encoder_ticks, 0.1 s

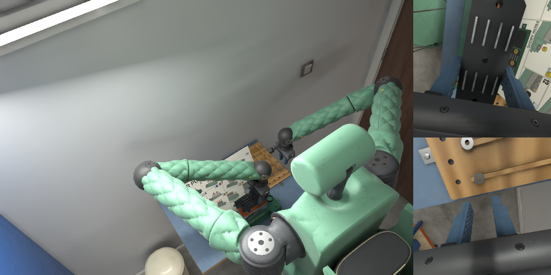R joints 78 60 -116 117 -115 61 -25, 581 -322 83, 0 0 -100, 100 0 0, 27. L joints 84 20 -116 128 -110 79 22, 444 -23 176, 0 14 -99, 100 0 0, 56. Torso joints 895. Base. Camera -205 496 1636, 58 -28 -76, -53 -84 -10
2940,2733,725,3385,743,2745,1766,27,3005,2276,725,3505,797,2951,2304,56,895,0,0,2048

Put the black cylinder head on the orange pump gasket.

2940,2733,725,3385,742,2745,1766,27,3002,2275,722,3502,793,2951,2303,49,896,0,0,2048
